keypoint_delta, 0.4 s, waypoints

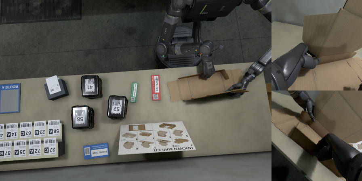R 484 1294 320, 5 99 -13, 34 -14 -93, 0, tips 16 38 123, 21 49 125, 3 48 123, -12 46 121, -27 49 109. L 611 1283 191, -78 61 -13, -18 -2 98, 0, tips 19 -45 122, 21 -56 126, 6 -56 126, -13 -54 123, -29 -52 110. Base. Camera 1339, 0 99 15, 100 0 0

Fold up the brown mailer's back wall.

R501507500497500506500499497t505539477i498477487m501494496r501495498l500500500 L484511527512514499511512499t503465476i498526487m499513493r502510495l503503499 B500500500
